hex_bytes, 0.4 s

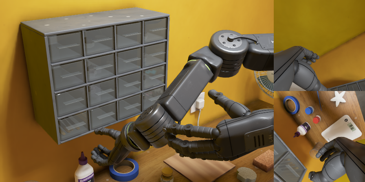R -94 427 646, -82 5 56, 4 100 -3, 33, tips 13 16 104, 17 62 105, 3 63 105, -10 63 102, -23 64 92. L 83 220 408, -61 5 79, 74 -32 60, 81, tips 13 10 103, 18 -89 104, 3 -89 105, -11 -90 102, -24 -88 86. Camera 769, 0 41 91, 100 0 0

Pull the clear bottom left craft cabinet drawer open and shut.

done
